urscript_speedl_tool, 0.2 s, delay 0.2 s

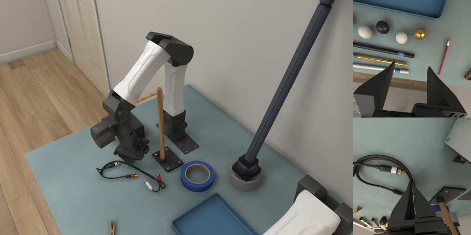R -160 818 694, 26 95 -15, 49 0 87, 4. L 78 719 167, -6 100 -1, 56 2 -83, 75. Camera 831, 0 66 75, 100 0 0

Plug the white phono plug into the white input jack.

speedl(in_tool([0.000, 0.000, 0.000, 0.00, 0.00, 0.00]), a=5) # right
rq_move(255) # right
speedl(in_tool([0.000, 0.000, 0.000, 0.00, 0.00, 0.00]), a=5) # left
rq_move(0) # left
